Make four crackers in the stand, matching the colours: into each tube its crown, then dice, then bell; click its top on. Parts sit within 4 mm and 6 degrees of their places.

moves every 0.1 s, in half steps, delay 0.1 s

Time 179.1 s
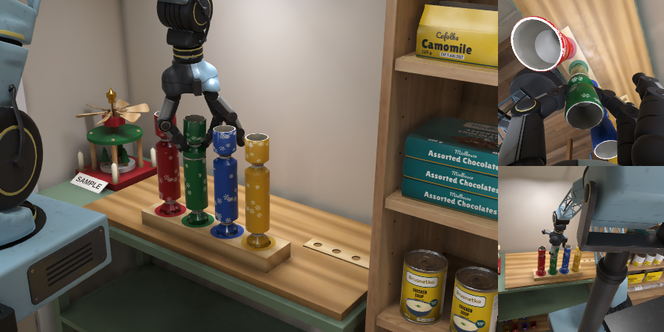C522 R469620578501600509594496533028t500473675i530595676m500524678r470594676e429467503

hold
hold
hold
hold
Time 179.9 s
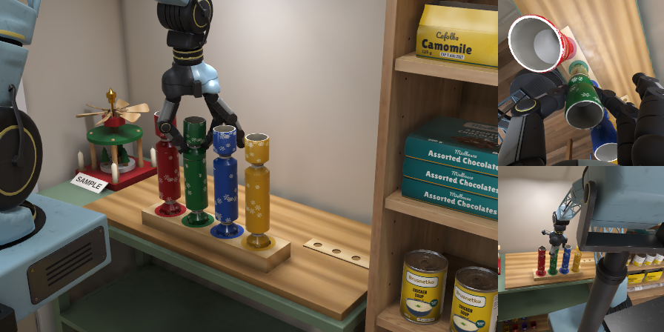C522 R470621578502600509594496533028t500473675i530595676m500524678r470594676e429468504

R498516499
R498520499
R498524499m500488496
R498526499t500506498i500501499m500492498r500502499
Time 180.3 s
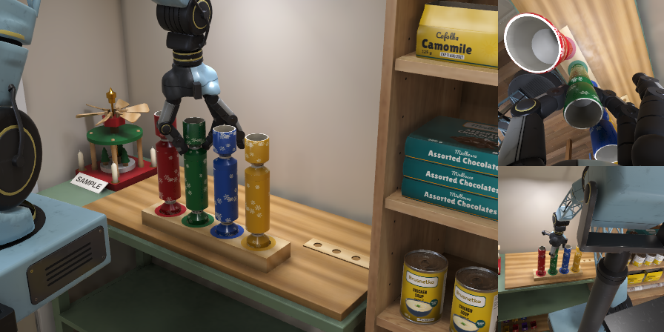C522 R470621578503600509594494533029t500472675i530595676m500524676r470594676e429468504

R498526499t500504499i500507497m500494499r500507497
Ri500510495m500494500r500510495
Ri500511495r500510495
R501502502500500500500i500508496r500508496
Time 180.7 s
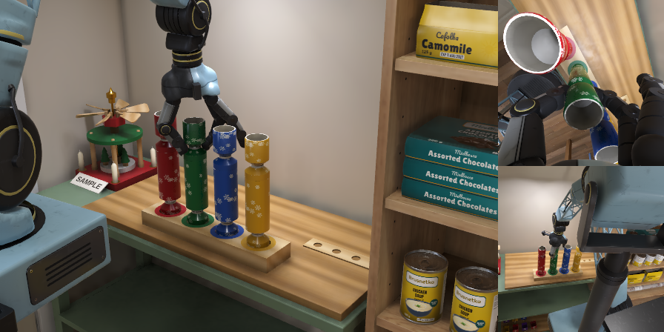C522 R470621578503600509594494533029t500472675i530602673m500525676r470602673e429468504

R500502500499500502500
Ri500502498r500503498
hold
hold
